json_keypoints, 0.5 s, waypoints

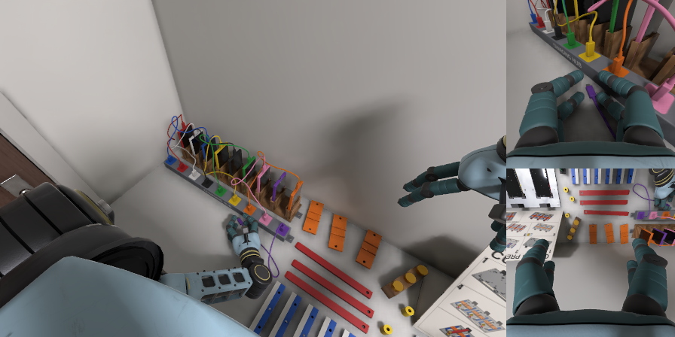R 453 -110 427, 0 0 -100, 0 100 0, 112, tips 19 -66 131, 19 66 131, -19 66 131, -19 -66 131. L 396 292 29, 62 72 -31, 75 -66 -1, 19, tips 19 18 131, 19 -17 131, -19 -18 131, -19 17 131. Base. Camera 116 43 772, 52 36 -78, 57 -82 0
{"right": {"points": [453.1, -110.3, 546.8, 453.0, -176.2, 426.9, 453.0, -44.5, 426.8], "thumb": [18.6, -65.9, 131.2], "index": [18.6, 65.7, 131.2], "middle": [-18.6, 65.7, 131.2], "ring": [-18.6, -65.7, 131.2]}, "left": {"points": [320.9, 206.1, 66.3, 410.5, 279.3, 28.8, 381.2, 305.0, 29.2], "thumb": [18.6, 17.8, 131.1], "index": [18.6, -17.4, 131.2], "middle": [-18.6, -17.6, 131.2], "ring": [-18.6, 17.1, 131.1]}, "base": [0.0, 0.0, 0.000]}

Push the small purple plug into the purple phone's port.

{"right": {"points": [452.6, -109.9, 546.5, 452.5, -176.0, 426.6, 452.6, -44.3, 426.4]}, "left": {"points": [326.1, 212.3, 66.6, 411.6, 290.1, 29.0, 380.8, 314.2, 29.1], "thumb": [18.6, 17.7, 131.5], "index": [18.6, -17.7, 131.2], "middle": [-18.6, -17.8, 131.5], "ring": [-18.6, 17.3, 131.3]}, "base": [0.0, -0.2, 0.000]}
